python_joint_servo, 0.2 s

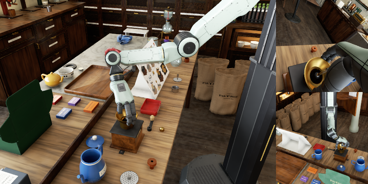R joints 6 42 45 36 -95 -103, 678 57 168, 1 0 -100, -15 99 0, 98, tips 20 -3 149, 31 115 150, 9 114 150, -13 52 68. Torso joints 837. Base. Camera 821 919 817, -19 -83 -52, -97 22 0
arm.servo_j([0.096, 0.728, 0.787, 0.627, -1.664, -1.804])
arm.gripper.move(0.098)
arm.move_thumb(0.020, -0.003, 0.149)
arm.move_index(0.031, 0.115, 0.150)
arm.move_middle(0.009, 0.114, 0.150)
arm.move_ring(-0.013, 0.052, 0.068)
torso.move(0.837)
base.move(0.000, 0.000, 0.000)

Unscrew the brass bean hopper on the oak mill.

arm.servo_j([0.097, 0.731, 0.786, 0.624, -1.667, -1.792])
arm.gripper.move(0.096)
arm.move_thumb(0.021, -0.003, 0.149)
arm.move_index(0.031, 0.116, 0.150)
arm.move_middle(0.009, 0.115, 0.150)
